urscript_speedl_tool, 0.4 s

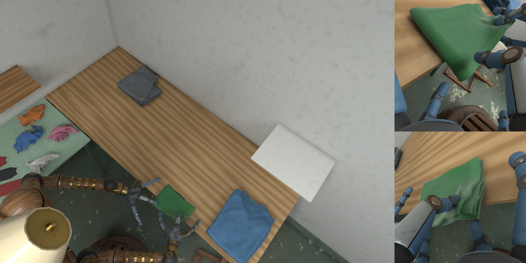R -14 1678 344, 14 53 84, -11 85 -51, 7, tips 0 -13 181, 115 0 177, 0 14 181, -115 0 177. L -186 1714 448, 86 47 -21, 40 -86 -31, 76, tips 0 48 179, 146 0 157, 0 -47 179, -146 0 157. Base. Camera 2520, 5 87 49, 100 -6 0

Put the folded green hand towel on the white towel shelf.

speedl(in_tool([0.000, 0.000, 0.000, 0.00, 0.00, 0.00]), a=5) # right
rq_move(255) # right
set_thumb([0.000, 0.000, 0.000]) # right
set_index([0.000, 0.000, 0.000]) # right
set_middle([0.000, 0.000, 0.000]) # right
set_ring([0.000, 0.000, 0.000]) # right
speedl(in_tool([0.015, 0.042, 0.076, 0.00, 0.00, 0.00]), a=5) # left
rq_move(156) # left
set_thumb([0.000, 0.000, 0.000]) # left
set_index([0.000, 0.000, 0.000]) # left
set_middle([0.000, 0.000, 0.000]) # left
set_ring([0.000, 0.000, 0.000]) # left
set_base([0.000, 0.000, 0.000])
